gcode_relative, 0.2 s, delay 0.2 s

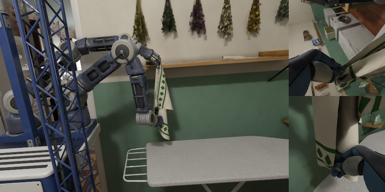R 330 -548 1082, 75 25 -61, 32 -95 0, 0, tips 11 44 103, 18 45 106, 4 31 100, -11 38 102. L 320 -584 1437, 30 -72 -63, 92 38 0, 0, tips 10 -39 103, 18 -40 105, 2 -44 107, -9 -38 100. Camera -562 -507 1470, 97 1 -24, -1 -100 -7

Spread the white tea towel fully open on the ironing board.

T1 G91 G1 X-32.0 Y-13.3 Z7.1 A-1.3 B0.4 C0.1 S0.0
T2 G91 G1 X-1.6 Y2.3 Z1.3 A0.5 B2.9 C0.3 S0.0
